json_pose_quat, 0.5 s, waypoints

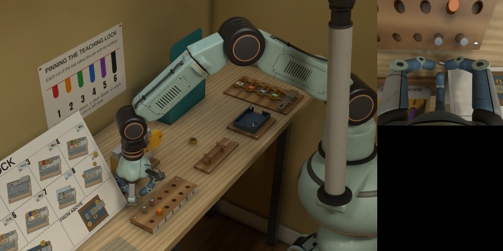R 387 448 25, 0 1 -100, 48 88 1, 21, tips 0 -19 133, 16 9 133, -16 9 132. Base. Camera -421 1337 1101, 47 -67 -57, -82 -58 0
{"arm": {"position": [0.387, 0.448, 0.025], "rotation": [0.002, -0.248, -0.969, -0.004], "gripper": 0.021, "thumb": [0.000, -0.019, 0.133], "index": [0.016, 0.009, 0.133], "middle": [-0.016, 0.009, 0.132]}, "base": [0.000, 0.000, 0.000]}

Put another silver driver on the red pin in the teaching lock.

{"arm": {"position": [0.390, 0.448, -0.001], "rotation": [0.002, -0.252, -0.968, -0.004], "middle": [-0.016, 0.009, 0.133]}}
